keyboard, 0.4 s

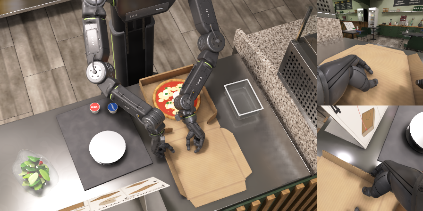R 79 1693 815, 74 66 -12, -67 70 -26, 17, tips 13 21 104, 12 65 106, 5 37 62, -8 34 55, -18 33 50. L 179 1723 851, -26 74 -63, -92 2 40, 8, tips 16 -26 104, 14 -55 105, 5 -37 62, -8 -34 55, -18 -33 49. Base. Camera 1736, 2 85 53, 100 -2 0

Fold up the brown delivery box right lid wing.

R> d12 r1 w4 x17 index 0 -4 -2 L> z18 thumb -3 3 0 index -2 -2 1 little 0 0 1
